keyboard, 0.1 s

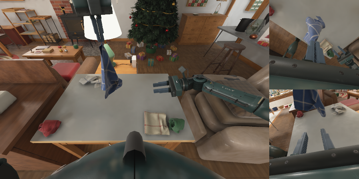R 112 370 381, -97 25 7, 8 0 100, 36. L -132 129 411, 0 100 0, 90 0 43, 2. Base. Head 0 45. Camera 1321, 0 71 71, 100 0 0

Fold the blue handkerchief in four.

R> a7 r2 s3 e2 L> a2 r1 w1 q4
